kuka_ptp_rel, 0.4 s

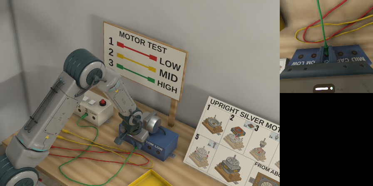R joints 17 37 5 114 3 14 -15, 569 -110 828, 27 -1 -96, 2 100 0, 12. Torso joints 499. Base. Camera -341 -670 1901, 68 42 -60, 56 -83 5

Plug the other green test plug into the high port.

PTP_REL {A1 -1.19, A2 0.98, A3 -0.85, A4 -2.03, A5 -0.13, A6 1.00, A7 0.69}
GRIP(0.0)
SET_base({forward -0.1, left 0.0, turn_left -0.05})
